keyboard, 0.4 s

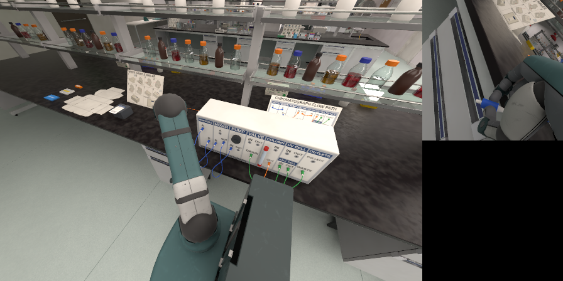R -187 768 521, 0 96 29, -44 -26 86, 1, tips 18 35 106, 18 56 108, 6 45 63. Base. Head -66 46. Camera 1559, 0 72 70, 100 0 0

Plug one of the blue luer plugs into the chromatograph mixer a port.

> a25 r81 w7 k10 e14 j15 x1
